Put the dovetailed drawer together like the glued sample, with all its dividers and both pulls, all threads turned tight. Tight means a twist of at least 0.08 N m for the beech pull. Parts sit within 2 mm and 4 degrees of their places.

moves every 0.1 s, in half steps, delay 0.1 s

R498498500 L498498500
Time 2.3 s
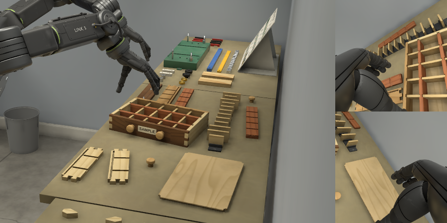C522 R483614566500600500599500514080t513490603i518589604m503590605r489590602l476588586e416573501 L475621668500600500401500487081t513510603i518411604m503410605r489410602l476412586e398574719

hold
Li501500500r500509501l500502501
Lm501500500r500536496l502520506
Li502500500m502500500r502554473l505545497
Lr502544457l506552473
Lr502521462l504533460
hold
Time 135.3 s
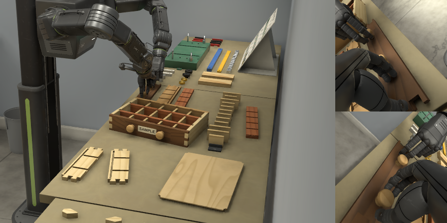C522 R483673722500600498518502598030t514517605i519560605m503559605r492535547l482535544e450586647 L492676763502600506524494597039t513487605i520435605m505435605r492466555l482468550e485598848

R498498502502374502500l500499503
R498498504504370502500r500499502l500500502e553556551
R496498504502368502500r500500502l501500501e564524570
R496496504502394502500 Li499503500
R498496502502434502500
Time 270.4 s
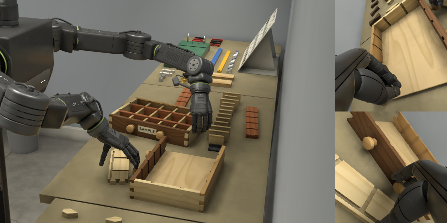C522 R471670565502600499600498504080t513490603i518588604m505591605r489591601l476587586e425603495 L528659602500600500498500600000t512465604i518457605m504459605r489458602l477456591e477612676

Rm496493501r502494502
hold
Rm495492501
Rr502494502 Lt500497499
Rr502493503
Rm495491502r503493503 Li500502499
R496518496t500504501i500495501m498492501r501497501l500496502 Lt500500499i501500500m500498500r500498500l499498501
R496532496m498494500r501499500 Lt500510501i501489502m499490501r499488501l498489502
R496546496t500506501i500495500m499495500 Lt500521501i501481501m500481501r500480501l499480501
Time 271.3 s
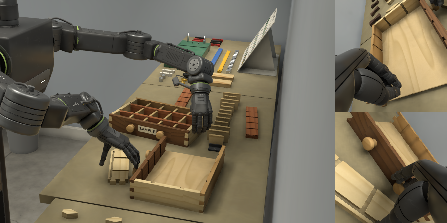C522 R471670565503600499600497505080t513491604i518587605m505590605r489590602l476586587e425603495 L528659602500600500498500600000t512465604i518457605m504458605r489457602l477456592e477612676

R496556496i500497500m498493501r501499501 Lt500524501i500480500m500480500r500479500l501479500
R498560496t500503500 Li499483499r501486499l501486499
Rl500503499 Lt500508500m500490500r500492499l501492498
Rm497494501l500504498 Lt501502500i499496499m500494500l501496499
Rt500505501i500497500m499500500 Lr500498500
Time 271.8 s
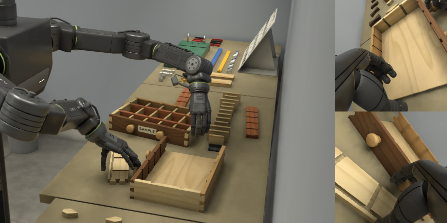C522 R470674566508600498600493504072t513497605i517581605m504584605r487605594l476584588e426607496 L527659602501600500498500600042t512489605i518433606m503436605r489434602l476433592e477612676

Rt500511501i500494501m500498500r502483508
Rt500499500i500501500r502477508l501495503
Rm499499500
Rr502473508
Rr502469509 L508504498
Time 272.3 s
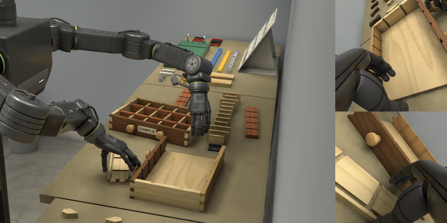C522 R470675566509600498600491503067t513500605i518580606m504580606r488605594l477583588e426608496 L527659602501600500498500600044t513489605i518433605m503432605r489432602l477430592e477612676

Rr503467509 L510506498
Rm499503499r503464508 L510508498
Rr503461508
Rm499505499r503458508
Rr504455507
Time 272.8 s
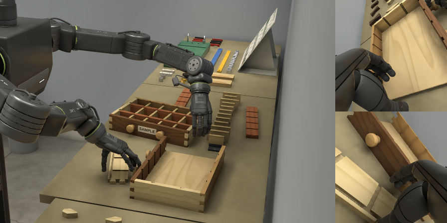C522 R471675566509600498599491504069t513497605i518581606m504577605r487603594l477582589e426608496 L528659602500600500497500600044t513489605i518433605m503432605r489432602l477430592e477612675

Rm498507500r504453506
hold
Ri500499500m499501500r504461509
Rt500504500i500496500m499496500r503473508l500498501
Ri500496500m499496500r502477508
Ri500496500m499495500r502479508l500497501
Rt500503500i500496500m500495500l500496502
Rt500504500i500496500m500495500
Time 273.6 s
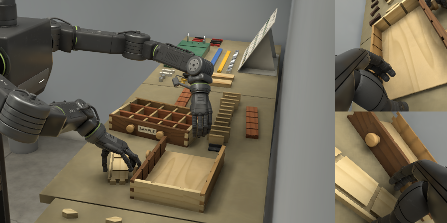C522 R471675566509600498600491504061t513501605i517577606m503573605r488603594l477579590e426608496 L528659602500600500498500600044t513489605i518433605m503432605r489432602l477430592e477612675

Ri500496500m500495500r502483508l500494501
Rt500504500i500496500m500495500l500493501
Rt500503500i500496500m500495500r502483509l500494500
Rt500503500i500496500m500494500r502483509l500495500
Rt500503500i500495500m500494500l500495500 L506504498
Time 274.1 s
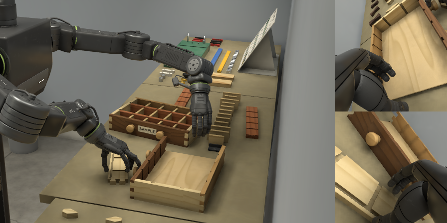C522 R470675565509600498600491503048t513506605i517570605m503565606r488605593l477570592e426608496 L528659602501600500498500600044t513489605i518433605m503432605r489432602l477430592e477612675

Rt500503500i500495500m500494500r501483509l500495500
Rt500503500i500495500m500494500r501483509l500495500
Rt500503500i500495500m500494500r501484509l500495500
Rt500503500i500495500m500494500l500495500
Rt500503500i500494500m500494500l500495500
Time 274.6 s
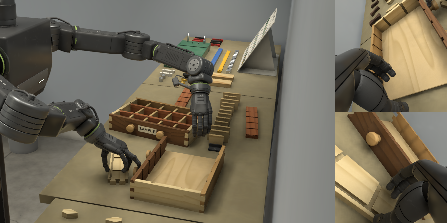C522 R470675566509600498600491503036t513510605i517563606m503555606r488606594l477562592e426608496 L528659602501600500498500600044t513489605i518433605m503432605r489432602l477430592e477612675

Rt500503500i500494500m500494500l500495500
Rt500503500i500494500m500494500l500495500
Rt500503500i500494500m500494500l500495500
Rt500504500i500494500m500494500l500495500
Rt500504500i500494500m500494500l500495500
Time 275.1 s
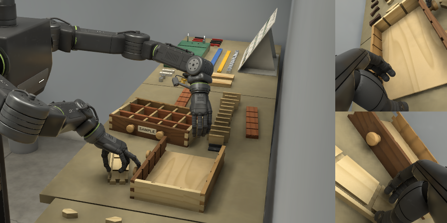C522 R470675566509600498600491503023t513515605i517554606m503546606r488606594l477554592e426608496 L528659602501600500498500600044t513489605i518433605m503432605r489432602l477430592e477612675

Rt500504500i500494500l500495500
Rt500505500i500494500l500495500
Rt500505500i500494500l500495500
Rt499505499i500494499m500500499l500495500
Rt499505499
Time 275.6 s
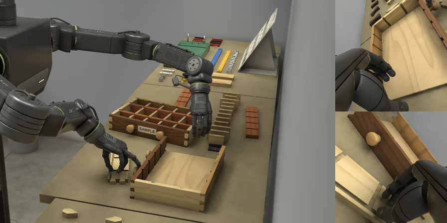C522 R470675566509600498600491503009t513521605i517545606m503541606r488606594l476546592e426608496 L528659602501600500498500600044t513489605i518433605m503432605r489432602l477430592e477612675

Rt500504500
Rt500503500i500499500
Rt500503500
Rt500504500
hold
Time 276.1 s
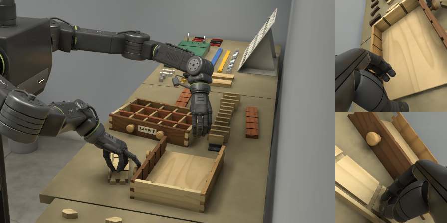C522 R470675566509600498600491503002t513527604i517542605m503541605r488606594l476544592e426608496 L528659602501600500498500600044t513489605i518433605m503432605r489432602l477430592e477612675

Rt500503500
Rt500504500
R504526496 L500500502498504500500
R504518496t500504500 L490496506496508500500
R504496496t500504500e500474498 L470486515490516498500
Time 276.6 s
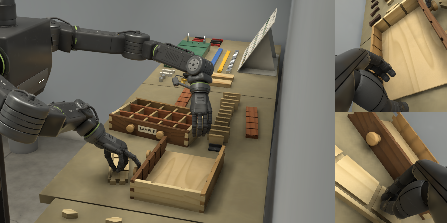C522 R470675565509600498600491503000t513531605i517542605m503541605r488606594l476544592e426608496 L527659602501600500499500600044t513489605i518433605m503432605r489432602l477430592e477612675

R504470496t500504500e498456494 L451476523486524496500
R502438498504498516500t500504499e492442492 L429464534480532493500
R498408502504498510500t502514494i499491497m500496499r500487505e488434492 L413454540476538491500
R494396510504494500500t502516493i499490496m501496498e484436488 L399448545474542491500
R494408516504488490500t501505498i500495498m500499499r500499500 L397448547472544491500
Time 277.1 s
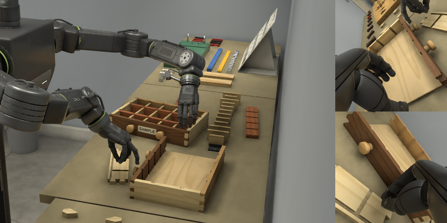C522 R472664565502600500600498504000t512536604i517543606m503541605r489589602l476544592e425600495 L517653607504599487518512598044t513489605i518432605m503432605r489432602l477430592e473613688

R501432524503482480500t501501500i500496499 L401450547472544493500
R507454532505476472500r501500500 L405452545474544493500
R507470538505472466500t500502499i500497499m500499500 L405452545474544493500
R507476542507470464500 L403452545474544493500e456500557
R505478544507470462500 L401452545472544493500e455494555
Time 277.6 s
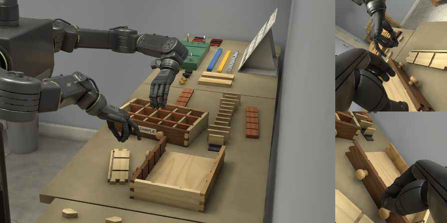C522 R473652571518598504597482518000t512535604i518542606m503541605r490589602l476544592e422595493 L497643615504595468547527584044t513489605i518432605m503432605r489432602l477430592e463614704

R505478544507470460500r499500500 L401452545472544493500
R505480542507470460500t501503499 L407454541474542493500
R507480542507470460500i499497499 L415458538476540493500
R507482542507468462500e496532498 L433466530480532495500e477498521
R507482542507468462500e500532500 L451476521486524496500e480496517
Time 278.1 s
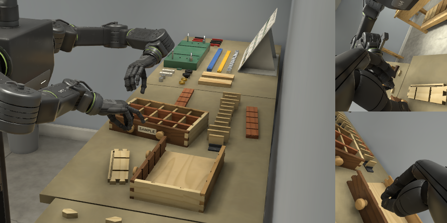C522 R475647581542589515582455536000t512535604i518543606m503540605r489589602l476544592e422601493 L478633623498587451570536561044t513489605i518432605m503432605r489432602l477430592e454613714

R507482542507468462500e496534502 L470486513e490494510
R509482540509470460500e496540500 L484492506496508500500
R509482540509470460500
R507482540509470460500
R507482542507468460500
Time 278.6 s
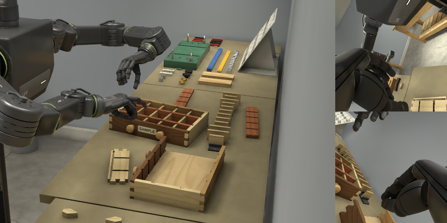C522 R478643590560574531557434548000t512535604i517542606m503540605r489589602l477544592e422608493 L473631625495584447576538553044t513489605i518432605m503432605r489432602l477430592e451612717

R509482542507468462500
R509480542507468462500i500497499
R509480540507470462500
R509482538507472462500e498560516
R509486534507474466500
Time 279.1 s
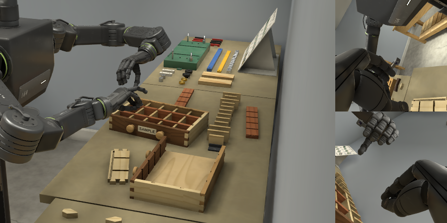C522 R480638599568555548526420554000t512535604i518542606m503540605r489589602l477544592e421618494 L473631625494584447576539553044t513489605i518432605m503432605r489432602l477430592e451612717

R507490528505480472500
R505492520503486480500
R500494512502492488500
hold
hold
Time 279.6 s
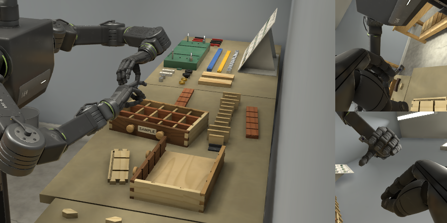C522 R482636604570542558506416554000t512535604i518542606m503540605r489589602l477544592e421628498 L473631625494584447576539553044t513489605i518432605m503432605r489432602l477430592e451612717

hold
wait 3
L494498500
R496498498 L490496500
L490496500
hold
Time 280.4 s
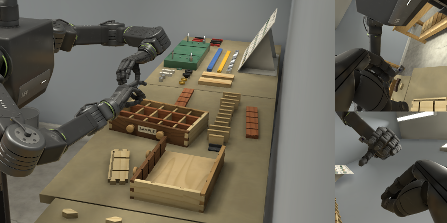C522 R482636604570541558505416553000t512535604i518542606m503540605r489589602l477544592e421628498 L473631625494584447576539553044t513489605i518432605m503432605r489432602l477430592e451612717

hold
hold
R496502496500502502500t500502499i500498499m500501500
R496506494498504506500t500491502i501509502m500511503l497510502
R492512490498510514500t500471503i502526503m499531504l497526501
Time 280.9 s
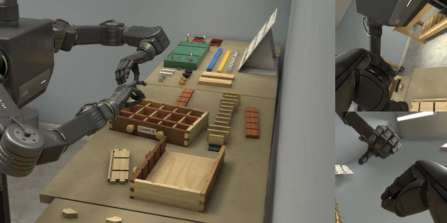C522 R482636604570542558506416553000t512534604i518543606m503541605r489589602l476544592e421628497 L472630626494584447576539553044t513489605i518432605m503432605r489432602l477430592e451612717

R490518486497516522500t500459500i500542499m500539501l499536497
R488524482495522528500t500466498i499534498m501535498
R487532480493526532500i499521496l503518493
R485536478493528536500i499508498l502509496
R485538476493530538500m500503499
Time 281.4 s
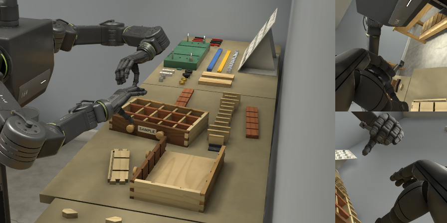C522 R480641600568555548527420553080t512493604i518585606m504586606r489589602l476582589e422623496 L472630626494584447576539553044t513489605i518432605m503432605r489432602l477430592e451612717

R485536476493530538500e520466507
R485536476491530538500l500502499
R485536476491530538500
R485536476491530538500
R485536476493530538500
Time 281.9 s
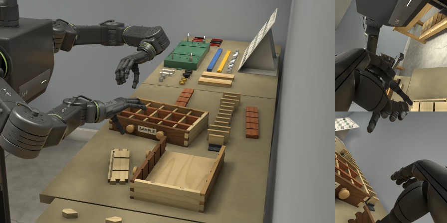C522 R477650595559575531558434548080t512491604i517587605m503588605r489589602l476586587e425617497 L472630626494584447576539553044t513489605i518432605m503432605r489432602l477430592e451612717

R487536476493530536500
R487536476493528536500
R487536476493528536500e520486513
R487536476493530538500
R487536476493530538500
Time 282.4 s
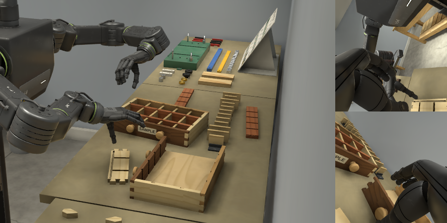C522 R475658590542589516582455536080t512491604i517587605m503588605r489589602l476586587e429615500 L472630626494584447576539553044t513489605i518432605m503432605r489432602l477430592e451612717

R487536476493530538500
R489538476493530538500
R487538476493528538500e519494520
R489538476493528536500e523482521
R489534476493526534500e522470517
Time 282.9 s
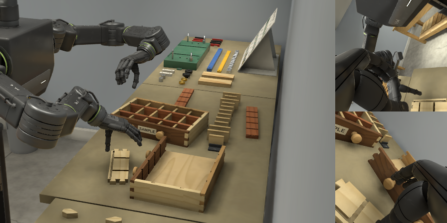C522 R472666585519598505596481519080t512491604i517587605m503588605r489589602l476586587e432614503 L472630626494584447576539553044t513489605i518432605m503432605r489432602l477430592e451612717

R491530478493524530500e525464521
R492522484495518524500e520464517
R494514488496514516500e514474512 L496498498
Re508484508
hold
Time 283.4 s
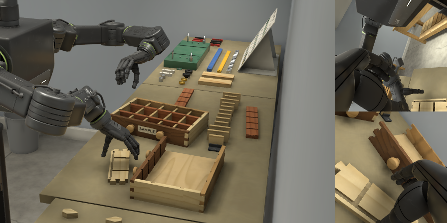C522 R470672581501600500600499505080t512491604i517587605m503588605r489589602l476586587e437608507 L472630626494584447576539553044t513489605i518432605m503432605r489432602l477430592e451612717

R498500498
hold
hold
R498510500e504496504
R498522500e506500508
R494534498e508498510
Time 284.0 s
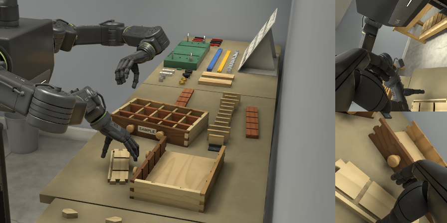C522 R470673581500600500600500504080t512491604i517587605m503588605r489589602l476586587e437607507 L472630625494584447576539553044t513489605i518432605m503432605r489432602l477430592e451612717

R488540498e506508508
R476530499e502512504
R468518499e500508500
R460506497e502492502
R458502497e504484502
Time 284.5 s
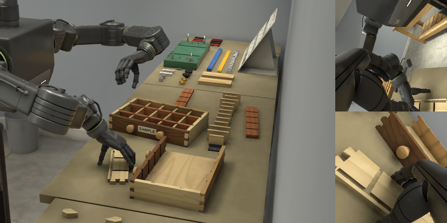C522 R467679581500600500600500504080t512491604i517588605m503588605r489589602l476586587e438608509 L472630625494584447576539553044t513489605i518432605m503432605r489432602l477430592e451612717

R458500497e504486504
R460498497500500502500
R472488497
R486480492e490496486
R499474476
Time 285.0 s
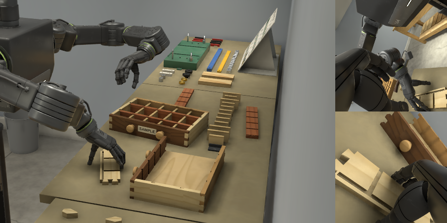C522 R460678580500600500600500504080t512491604i517588605m503588605r489589602l476586587e439606509 L472630625494584447576539553044t513489605i518432605m503432605r489432602l477430592e451612717

R507472456
R510474436
R510478426
R506484432
R505486446
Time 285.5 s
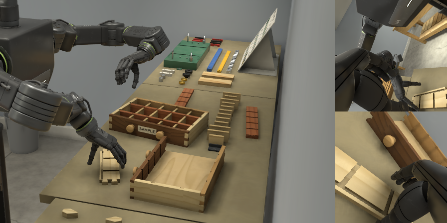C522 R461673570500600500600500504080t512491604i517588605m503588605r489589602l476586587e430602500 L472630625494584446576539553044t513489605i518432605m503432605r489432602l477430592e451612717

R501492466e469484475
hold
hold
hold
hold
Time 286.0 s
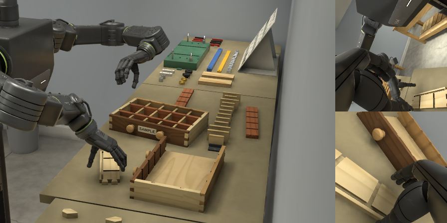C522 R462672565500600500600500504080t512491604i517588605m503588605r489589602l476586587e424600494 L472630625494584447576539553044t513489605i518432605m503432605r489432602l477430592e451612717

R504510498500496500500t500506501i500495501m500495500r500496500l501496502
R510524498500490500500
R512536496500488500500i500496500m500495500r500496500
R510540496500490498500t500504501i500499500m500499500r500496500
R506530498500494498500t501515501i500493501m500497500
Rt500501500i500499500m500499500
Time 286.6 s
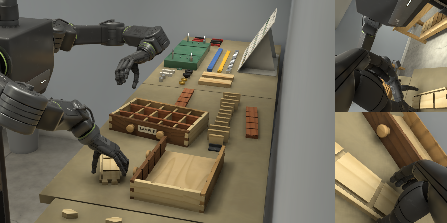C522 R464677564500600500600500510072t512498605i517582606m504583605r489584602l477583589e424602494 L472630625494584447576539553044t513489605i518432605m503432605r489432602l477430592e451612717

Rt500509501i500494501m500496500
R498500500t500492499i500503499m499500500
Rm500501500
Rt500492498m500501500
Rt500497499
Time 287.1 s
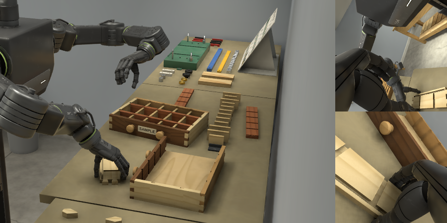C522 R464679564500600500599500511067t513501606i517580606m503581605r489582602l477583589e424604494 L472630625494584447576539553044t513489605i518432605m503432605r489432602l477430592e451612717

Rt500500499i500498500m500497500r500498500
Rt500505500i500495500m500495500r500496500l500498501
Rt500505500m500495500r500496500
Rt500506500i500495500m500495500r500496500l500498501
Rt500505500i500495500m500495500r500496500l500497501
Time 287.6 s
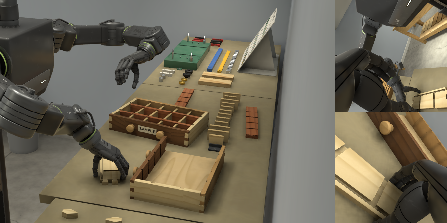C522 R464679564500600500599500511063t513501604i517577605m503577605r489578602l477581589e424604494 L472630625494584447576539553044t513489605i518432605m503432605r489432602l477430592e451612717

Rt500505500i500495500m500495500r500496500l500496502
Rt500505500i500495500m500495500r500496500
Rt500508500m500498500r500494500l500495501
Rt501526497i500488499m500494499r500494500l500492501
Rt503542489i500479497m500489498
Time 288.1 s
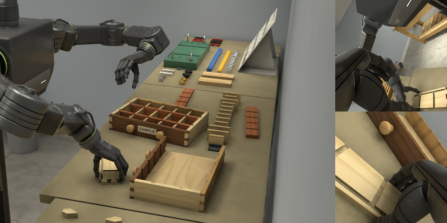C522 R465679564500600500599500511055t513505604i517572605m503573605r489572602l477576591e424604494 L472630625494584447576539553044t513489605i518432605m503432605r489432602l477430592e451612717

Rt504546485i500476496m500487497r501494499
R498492500t504546484i500474495m500485497l500498500 L498498506500500496500
R498480500l500498500 L498498512498500494500
R498456500t503545484i499473495r500493500e496466498 L498498516498500492500
R498432500m501485497e490450492 L498498516496500492500
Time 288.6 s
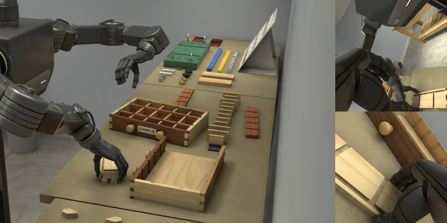C522 R465678564500600500599500511051t514508605i518572605m503572605r490572602l477568592e424603494 L472630626496584446576538553044t513489605i518432605m503432605r489432602l477430592e450611718

R500412506500496496500e488440494
R502406512502492490500e484444494 L498498506
R505416522504486482500
R509432532505480474500t501545484
R511450540507476466500
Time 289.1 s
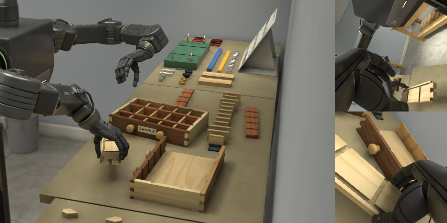C522 R465662566505600501599495514051t515508605i517572605m503572605r489572602l477568592e421593493 L472630628498583445577536552044t513489605i518432605m503432605r489432602l477430592e448611719

R513460546507472462500
R513468548507470460500
R515470548507470460500
R515472548509470458500e506528504
R515472548509470458500e506530504
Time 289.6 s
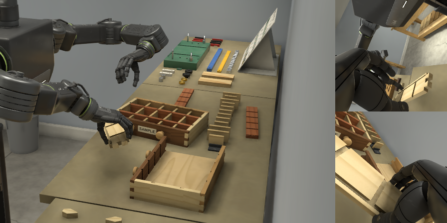C522 R469654575529595508590470532051t514508605i517572605m503572605r489572602l477568592e422596493 L473630628498583445577536552044t513489605i518432605m503432605r489432602l477430592e448611719

R513472548509470458500
R515472548507470460500
R515472548507470460500t500545484r501493499
R515472548507470460500
R515472548509468458500
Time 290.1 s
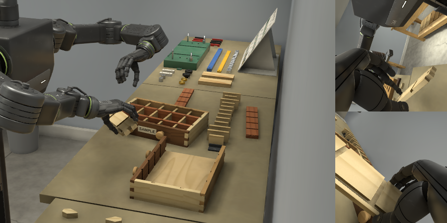C522 R474648585552583521569445547051t513508605i517572605m503572605r489572602l477568592e423602493 L472630628498583445577536552044t513489605i518432605m503432605r489432602l477430592e448611720

R515472548509468458500
R517474548509470458500e510538510
R517474546507470460500e510538512
R517474546507470460500e508544512
R517472546509470460500t505546484i500474495e508550516
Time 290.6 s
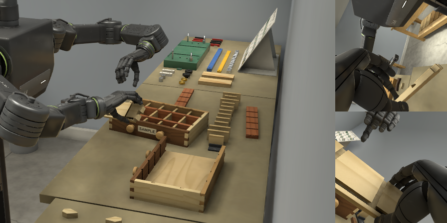C522 R478642596567564539539426555051t510508604i517572605m503572605r489573602l477568592e425610495 L472630628498583445577536552044t513489605i518432605m503432605r489432602l477430592e448611720

R517474544509472462500
R515478538507474464500
R511484530505480472500
R507488520503486480500
R502492512
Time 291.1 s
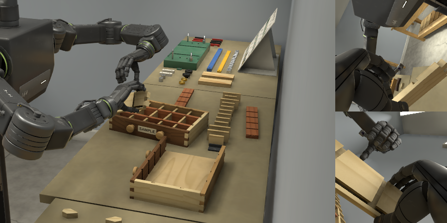C522 R482636605572543555507417556051t511508605i517572605m504572605r490573602l477568592e426619498 L473630628498583445577536552044t513489605i518432605m503432605r489432602l477430592e448611719

hold
hold
Rt506546484
hold
hold
